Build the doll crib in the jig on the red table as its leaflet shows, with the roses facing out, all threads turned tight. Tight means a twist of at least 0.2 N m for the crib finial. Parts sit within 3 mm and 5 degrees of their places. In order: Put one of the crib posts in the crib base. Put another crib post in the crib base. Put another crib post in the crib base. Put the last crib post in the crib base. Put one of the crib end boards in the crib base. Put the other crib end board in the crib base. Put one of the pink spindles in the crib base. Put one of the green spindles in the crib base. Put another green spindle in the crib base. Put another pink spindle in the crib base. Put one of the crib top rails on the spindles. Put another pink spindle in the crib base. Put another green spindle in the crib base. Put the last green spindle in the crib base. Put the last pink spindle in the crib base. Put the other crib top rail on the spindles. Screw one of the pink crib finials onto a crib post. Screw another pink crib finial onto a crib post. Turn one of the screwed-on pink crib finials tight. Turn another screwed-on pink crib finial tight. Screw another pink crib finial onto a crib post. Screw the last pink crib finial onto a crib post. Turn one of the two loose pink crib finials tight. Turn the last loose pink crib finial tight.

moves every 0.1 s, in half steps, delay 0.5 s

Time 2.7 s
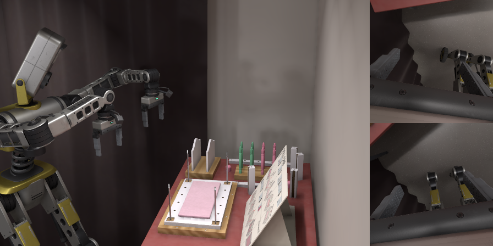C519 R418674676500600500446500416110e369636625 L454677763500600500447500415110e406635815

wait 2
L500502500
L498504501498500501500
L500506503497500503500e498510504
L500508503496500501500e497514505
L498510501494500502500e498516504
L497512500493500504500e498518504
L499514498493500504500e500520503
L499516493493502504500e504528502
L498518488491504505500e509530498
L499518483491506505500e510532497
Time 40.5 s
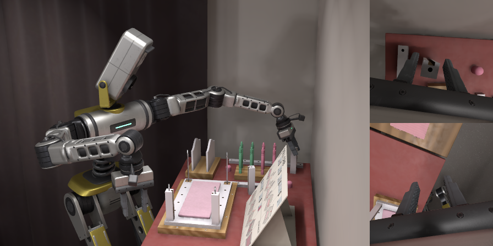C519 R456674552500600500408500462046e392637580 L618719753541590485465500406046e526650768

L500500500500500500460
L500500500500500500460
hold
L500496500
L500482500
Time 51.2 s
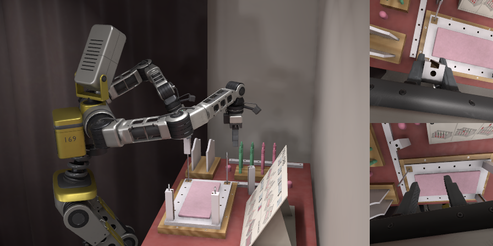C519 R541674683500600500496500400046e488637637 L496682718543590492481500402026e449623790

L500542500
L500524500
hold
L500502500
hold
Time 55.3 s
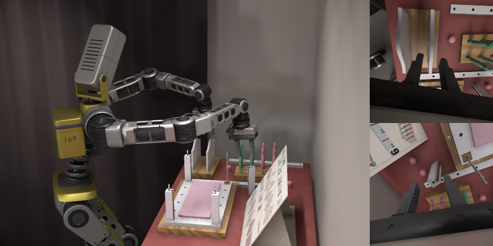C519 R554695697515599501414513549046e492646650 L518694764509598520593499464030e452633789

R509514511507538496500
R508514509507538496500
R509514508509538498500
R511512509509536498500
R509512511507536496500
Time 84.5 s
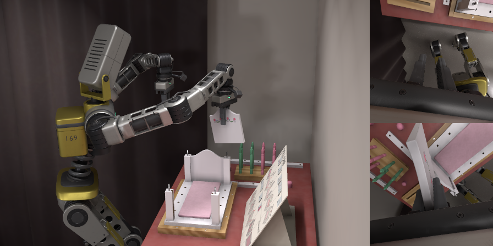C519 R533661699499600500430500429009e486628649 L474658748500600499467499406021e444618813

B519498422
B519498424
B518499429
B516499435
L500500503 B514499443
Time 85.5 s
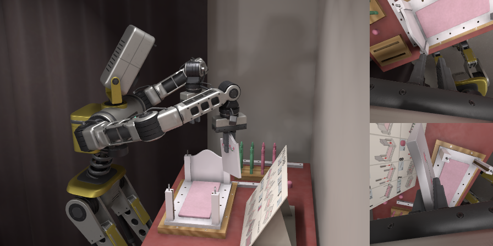C519 R529661627500600501403500474009e463628608 L503658700499600500423499436021e510618770

L500500503
hold
hold
hold
R493500504501492502500
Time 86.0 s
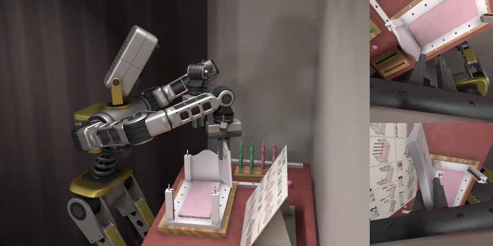C519 R525661617500600501402500483009e457628603 L505658691500600500418499443021e518618761

R486500509500484503500e493494495
R479500512501476504500e489486493
R472500516502468506500e485482492
R470502517504464507500e482484491
R470502517504464507500e484484493
R469502519504464507500e484484493
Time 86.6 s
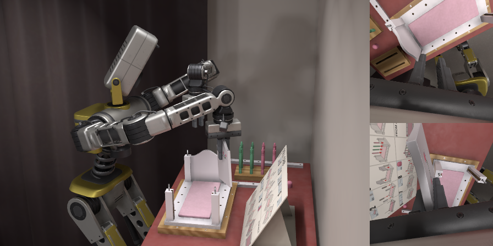C519 R524661618499600501402499479009e457627603 L504658691500600500418499442021e518618761

R469502519505466506500e487492490
R470504517505466506500e489498491
R470504517505464506500e489494493
R470504517505464506500e488488495
R470502517506466508500e489494493
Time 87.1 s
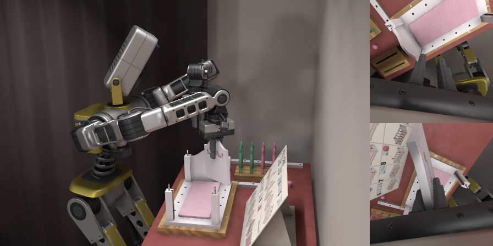C519 R516662622493600502413495451009e452623600 L504658691499600500418499442021e518618761

R470504517506466508500e495502494
R470506517508466506500e489498493
R470506517508466506500e489490496
R470506517507466505500e489494493
R470510517509464505500e492504491
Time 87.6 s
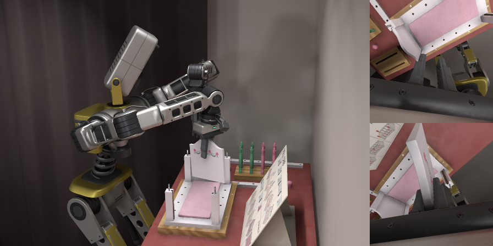C519 R508663626487599503434494425009e449621598 L504658691500600499418499442021e518618761

R470514517509466505500
R476522515507474505500
R482526510505480503500
R491526505
R497522503
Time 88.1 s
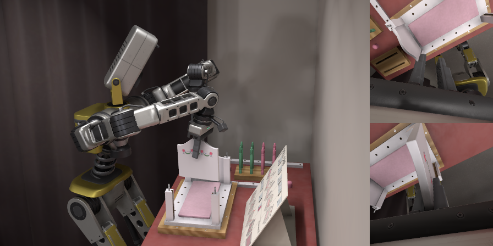C519 R500665631480598504462496408009e447621596 L504658691500600499418499442021e518618761

R500514500
R500504500500500500500
R500500500
hold
hold
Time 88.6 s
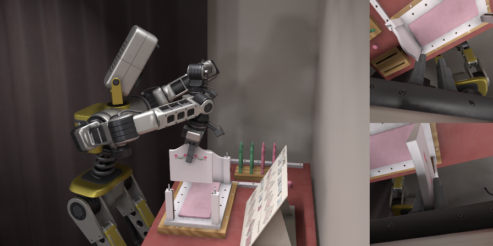C519 R495671634476597505480501402009e447625594 L504658691500600500418499442021e518618761

R503500500
R503502500
R501508502
R500516500
R500528500
R500538500
R500536500
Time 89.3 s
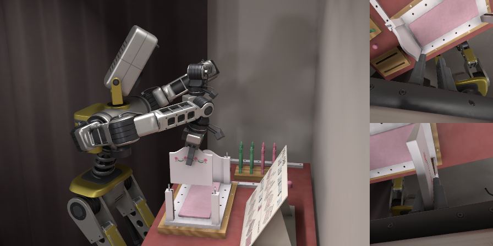C519 R495673634476597506480501402009e447625594 L504658691500600500418499442021e518618761

R500530500
R500544500
R500570500e503526495
R500592500e506534495
R500600500e510544497
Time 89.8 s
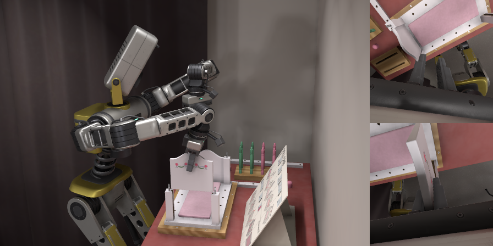C519 R496680634476597505480500402009e447629593 L504658691500600500418499442021e518618761

R498586501e509540498
R498564501
R500538500
R500524500
hold
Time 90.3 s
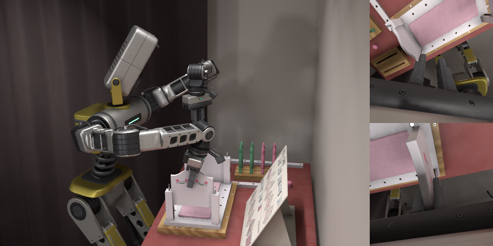C519 R496700634476597505480500402009e449637592 L504658691500600499418499442021e518618761

hold
R500502500
hold
R500502500501500502512 L503502500
L515508508
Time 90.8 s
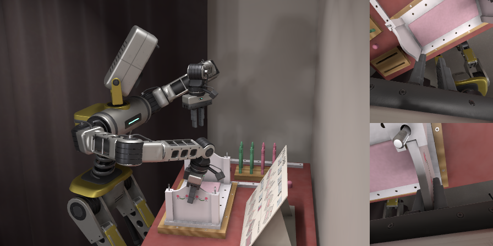C519 R495710634477597505480500402009e450642592 L504658691500600499418499442021e518618761

L530516520500500500511
L554528536
R500498500 L574540548
R500486500 L586548556500502500500
R500468500 L589550556
R500440500 L589548556e491534549
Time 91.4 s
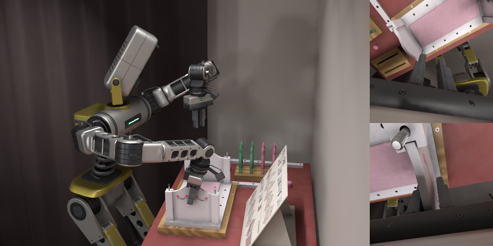C519 R495710634476597506480501402021e450642592 L507659693499600500418499442025e518620763

R499416496 L589548556e491528542
R493408485499504498500 L587548557
R484414469496508495500 L587548557
R472430445495516494500 L589548556502502499500
R463448424494522492500 L589548556
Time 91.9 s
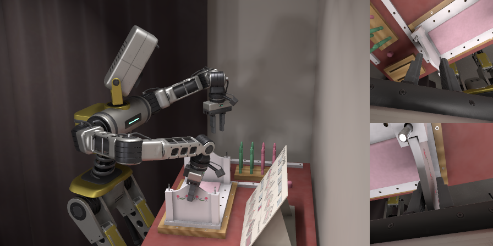C519 R495704634476597506480501402021e449639592 L529672708499600499418499443032e518631777

R458462415494524492500e417482463 L587548555
R458468413492524491500 L587548555
R457472411494526490500 L587546555e505514493
R455476409494526490500 L582544551e510506484
R454480408495526491500 L563532538e508510485
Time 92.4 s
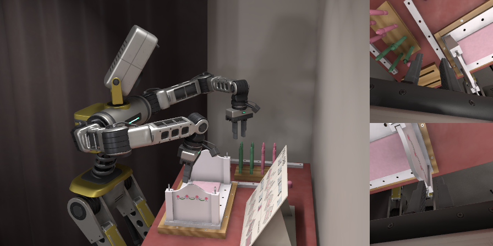C519 R490683623482598505469499405021e437630586 L553685723499600500417499444032e516639784

R455482409495526491500 L542522525500502497500e508510488
R458484415497526490500 L521510509e505500491
R461486423497522490500 Le502496496
R471490441496516493500 L500498497500500500500
R482494463497510497500
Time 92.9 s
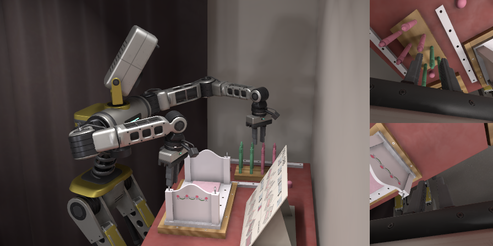C519 R478676599492600503447498415021e414630578 L574697737499600500417499444032e518643782

R493498482499506498500
hold
R500500500
hold
hold
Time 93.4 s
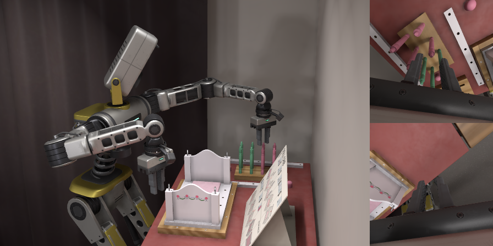C519 R470673581500600501433501426021e400634576 L576698739500600500417500445032e518643781

hold
L500516500
L500538500
L500564500
L500578500
L500570500
L500548500
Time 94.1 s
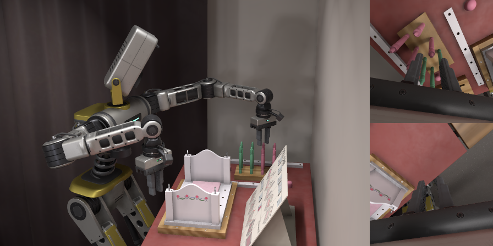C519 R470673580500600501432501426021e399635576 L576698739500600500417500445032e518643781

L500524500
L500508500
hold
L500500500500500500468
hold
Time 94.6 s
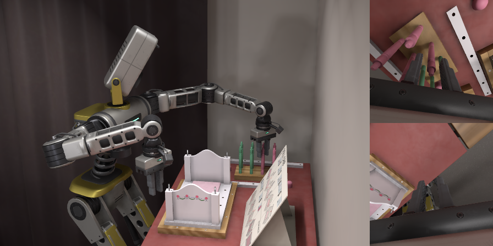C519 R470673581500600501432501426021e399635576 L576715739499600500417500445032e519650780

hold
hold
L500496500
L500482500
L498466494
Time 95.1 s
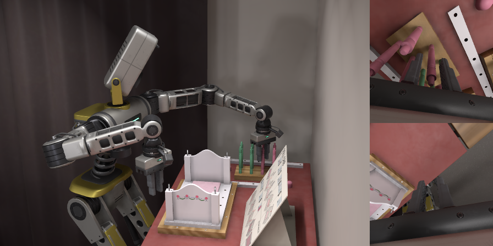C519 R470673580500600501432501426021e399635576 L576717739500600500417500445014e519650780

L484456462
L468458428e506480482
L453466409500500500500e511478473
L442474405
L431480409
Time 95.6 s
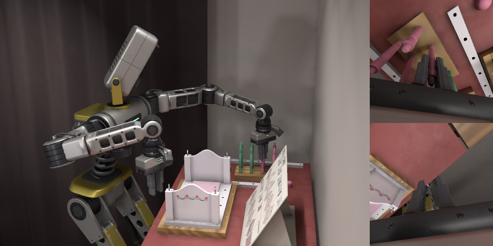C519 R470673581500600501432501426021e399635576 L576713738500600500417500445013e519649781

L425484414
L419488422
L411492428e506488476
L403496438e505486481
L403500446
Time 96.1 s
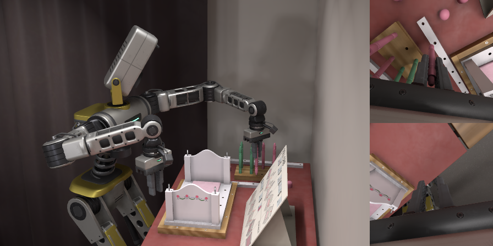C519 R470673580500600501432501426021e399635576 L563704716500600500417500445013e521645774

L418512462
L441522476
L468528490
L489526496
L499516498
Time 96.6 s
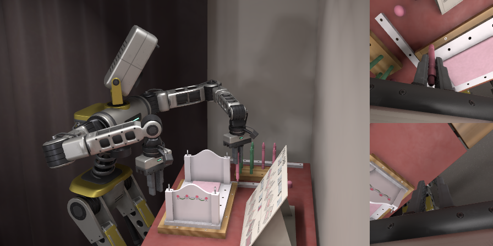C519 R470673580500600501432501426021e399635576 L539703698500600500417500445013e523642768

hold
hold
hold
L501504502
L500508503
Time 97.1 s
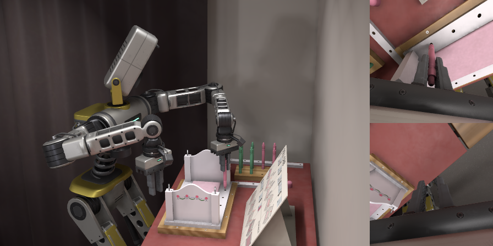C519 R470673581500600501432501426021e399635576 L531708694500600500417500445013e524645765

L500514503
L500516500
L500516500
L500514500
L500508500
hold
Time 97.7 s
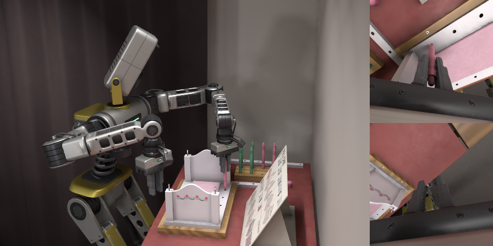C519 R470673581500600501432501426021e399635576 L531710694500600500417500445013e524646766

hold
L500502500500500500514
hold
hold
hold
L500490500
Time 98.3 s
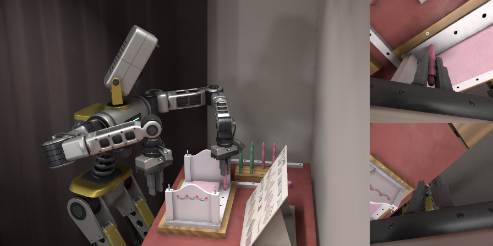C519 R470673580500600501432501426021e399635576 L531713694500600500417500445013e524647765

L500474500
L501448502500500500506
L501418502e495460504
L510408518500506500500e491458518
L527418545500518500500e485468538
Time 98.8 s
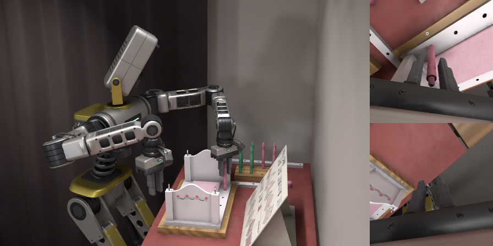C519 R470673580500600501432501426021e399635576 L531712694499600500417500445027e524647765

L542444572500526500500
L552470587500532500500
L556490594502534499500
L558502597502536499500
L558508597501536502500
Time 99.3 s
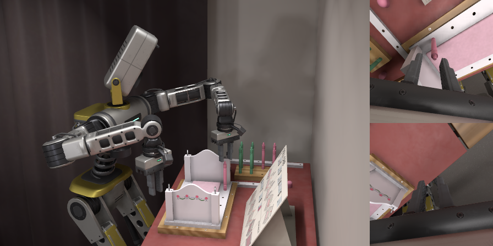C519 R470673580500600501432501426021e399634576 L534693699500600500414500450033e522639770

L557514596501536502500e473508546
L556518594502536499500
L556520594500536497500
L554524593502534499500
L553524588502532499500
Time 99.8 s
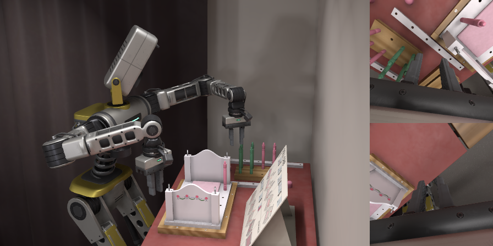C519 R470673581500600501432501426021e399635576 L548690724499600499402499479033e515642787

L545520572502528499500
L530514551500520500500
L516508528500510500500
L506504510502504499500
hold
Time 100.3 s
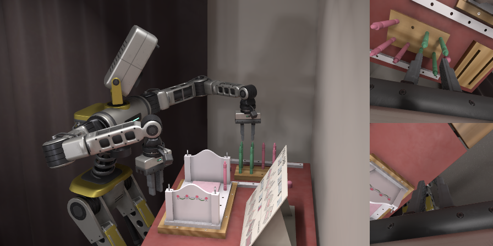C519 R470673581500600501432501426021e399635576 L563695749500600500401500510033e509645796

hold
hold
L500518497
L502538496
L502564496
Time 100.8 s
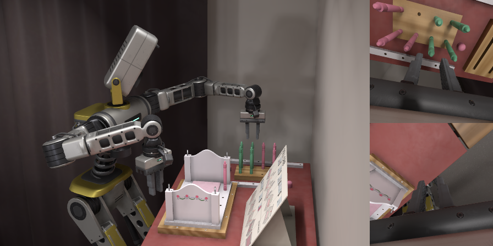C519 R470673580500600501432501426021e399635576 L567698756500600500402500520033e508646797

L502578499
Re500500500 L500572500e503510497
L500552500
L500524500
L498508501
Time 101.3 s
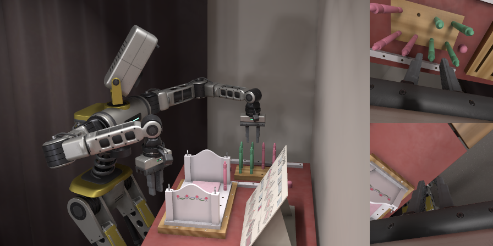C519 R470673580500600501432501426021e399635576 L567705755500600500402500520033e508648797

hold
L500500500500500500468
hold
hold
hold
